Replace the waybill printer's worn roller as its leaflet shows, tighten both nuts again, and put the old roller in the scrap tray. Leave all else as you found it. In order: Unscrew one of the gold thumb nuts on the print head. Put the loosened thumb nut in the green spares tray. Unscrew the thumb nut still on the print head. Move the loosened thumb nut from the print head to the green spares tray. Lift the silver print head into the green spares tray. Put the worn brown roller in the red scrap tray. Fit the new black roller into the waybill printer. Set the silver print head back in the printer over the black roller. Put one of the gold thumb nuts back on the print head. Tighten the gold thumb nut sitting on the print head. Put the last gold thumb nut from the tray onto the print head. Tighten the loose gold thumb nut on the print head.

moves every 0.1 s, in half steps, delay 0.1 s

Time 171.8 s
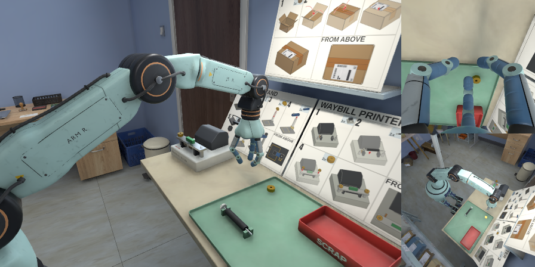C521 R533596437497600498600503496034t500475646i522512647m479513646e468517385

R416466582496570500500
R416470582497568498500
R415476583497568498500
R414480585497570498500
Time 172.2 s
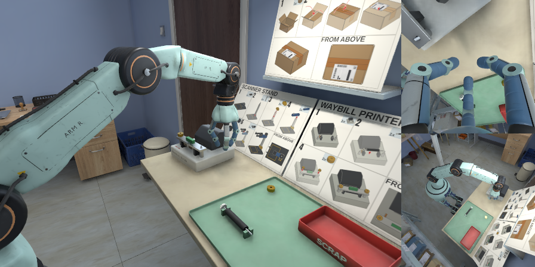C521 R514589455497600496585501447034t500475646i522512647m479513646e459514393

R414482585498572496500
R412486584499574494500
R412490584500574496500
R415494583500572496500
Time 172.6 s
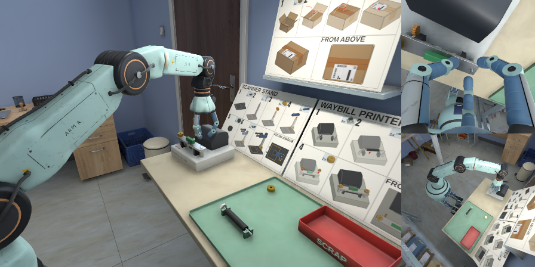C521 R497585471497600496551498414034t500475646i522512647m479513646e451516402

R415498583503572495500
R426502571503562495500
R440502556504552498500
R461502539504536498500
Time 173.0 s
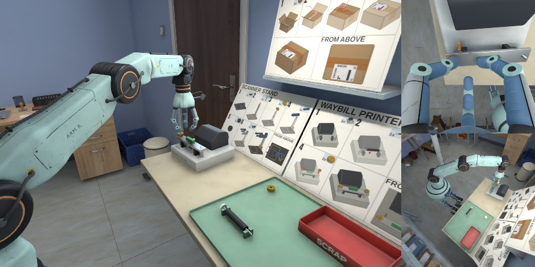C521 R479585488499600498502498400034t500475646i522512647m479513646e442523411

R477502525504522498500
R487502513503510499500
hold
hold
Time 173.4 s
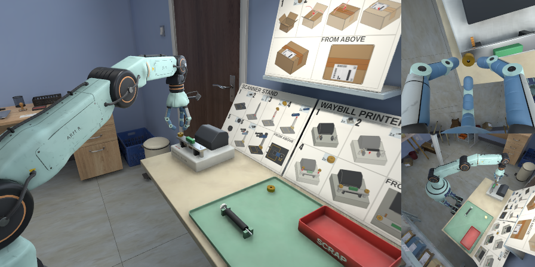C521 R473585494500600500482500402034t500475646i522512647m479513646e439527414

hold
R503504499
R501512498
R501518498
R500522500
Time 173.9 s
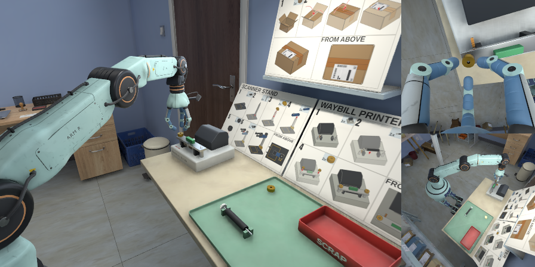C521 R473586494500600500483500402034t500475646i522512647m479513646e439527414

R500524500
R500524500
R500516500
R500512500t500505500i495498500m504497500
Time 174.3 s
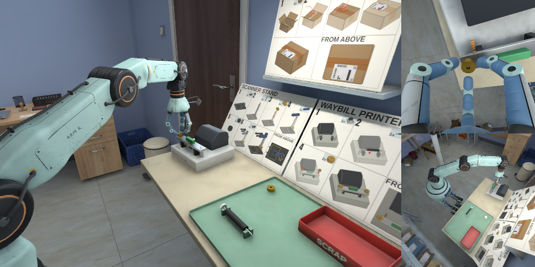C521 R473591494500600500483500402034t500475646i522512647m479513646e439527414

R500506500
Rt500505500i495498500
Rt500505500i495497500m504498500
Rt500505500i496497500m504498500
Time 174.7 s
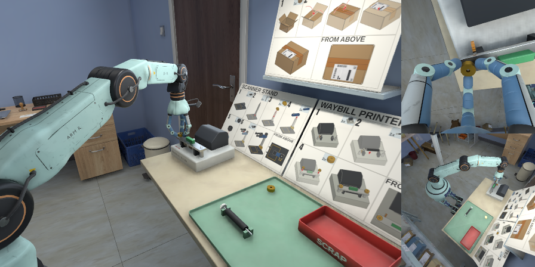C521 R473593494500600500483500402025t500479646i518511647m482510646e439526414

Rt500499500i495497500m504498500
Rt500503499i496497498m504498498
Rt500507496i491495494m509495495
Rt500512494i487492491m513492492
hold
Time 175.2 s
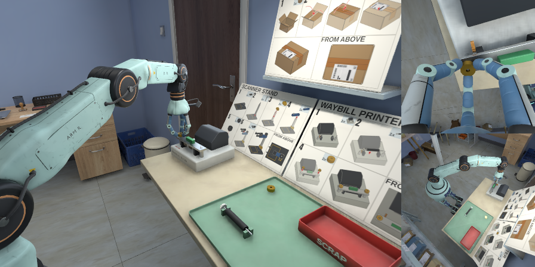C521 R473593494500600500483500402021t500481647i516509647m484509647e439526414

R500500500500494500500i487493493
R500500500500454500500t500510496
R500498500499412502500m513493493
R500498500499394502500
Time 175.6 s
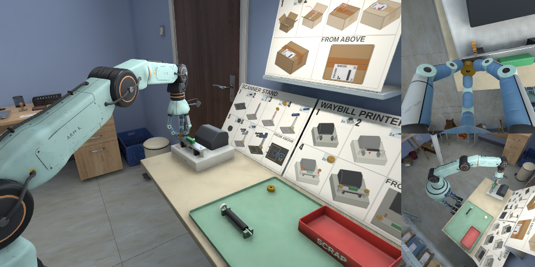C521 R473593494500600500497500400019t500482646i515509646m484508646e439526414

R500500500500390500500
R501498498500390500500
R501498498500388500500
R501500498500390500500i488491493m514495493
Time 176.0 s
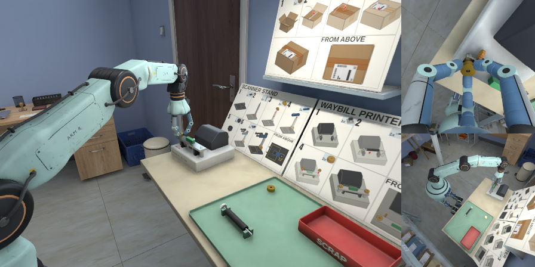C521 R473593494500600500571500430019t500482646i515509646m484508646e439527414

R501500498500388500500
R500500500499390502500
R500500500499390502500
R503498499500390500500
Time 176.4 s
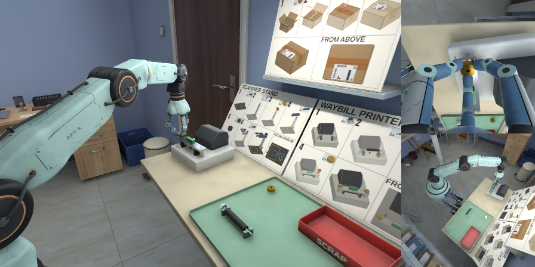C521 R473593494500600500600500506019t500482646i515509646m484509646e439527414

R503498499500390500500
R502500501500388500500
R502500501499390502500
R500498500500390500500
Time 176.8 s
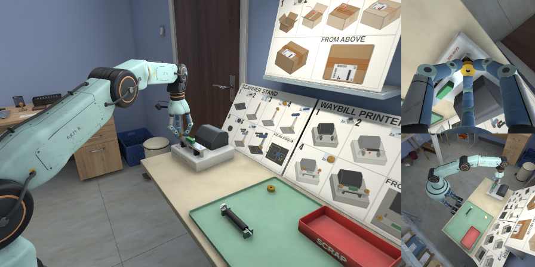C521 R473593494500600500563500578019t500482646i515508646m484508646e439527414

R500500500500390500500
R502500501500390500500
R502498501499388502500
R502498501500390500500
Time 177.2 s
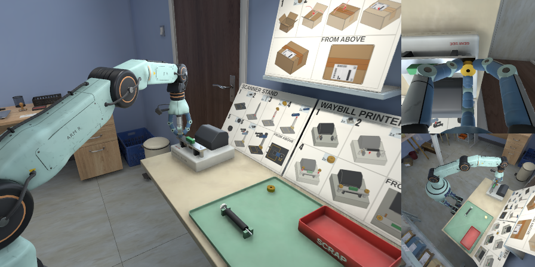C521 R473593494500600500484500599019t500482646i515508646m485509646e439527414

R500500500500390500500
R500498500500388500500t500511495m512494494
R500498500500390500500
R500500500500390500500
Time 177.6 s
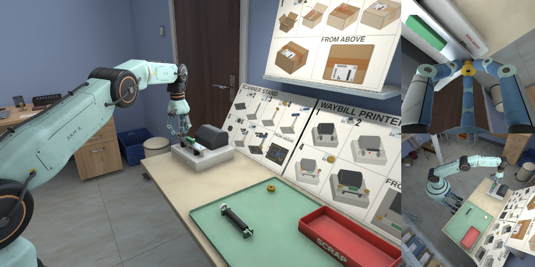C521 R473593494500600500416500555019t500482646i516509646m485509646e439527414

R500500500499388502500
R500498500499388502500
R500498500500390500500t500508497i490494496m510495496
R500500500500390500500t500503499i497498499m503498499
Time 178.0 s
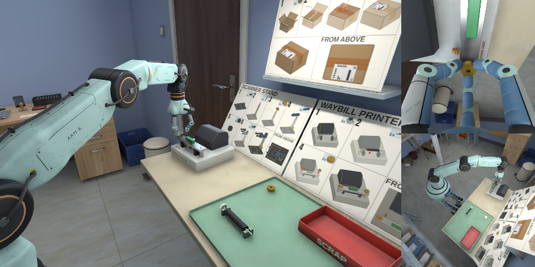C521 R473593494500600500403500475019t500482646i515509646m484509646e439527414

R500500500500404500500t500499500i501500500m499501500
R500500500500482500500t500497500i503501500m498502500
R500500500500564500500t500497500m498502500
R500500500500604500500i502501500
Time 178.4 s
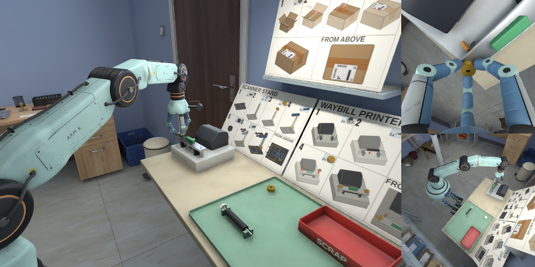C521 R473593494500600500431500428023t500480647i517510647m482510646e439527414

R500500500500610500500
R500500500500612500500
R500500500501610498500t500499500i501501500
R500500500501612498500m499501500
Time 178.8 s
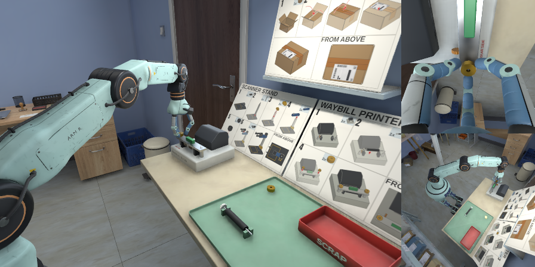C521 R473593494500600500401500490027t500478647i518511647m481511647e439527414

R500500500500610500500t500499500i501501500
R500502500500610500500t500499500
R500500500500610500500i501500500
R500498500500610500500i501500500
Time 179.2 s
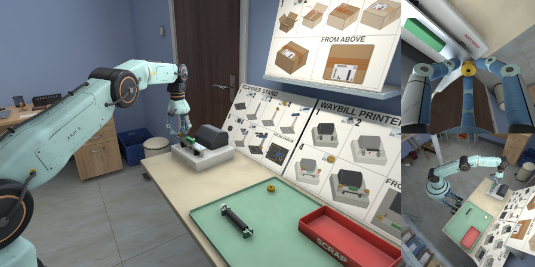C521 R473593494500600500433500575029t500477647i519512647m480512647e439527414

R500500500500610500500
R500500500500610500500
R500500500501612498500
R501500498501610498500
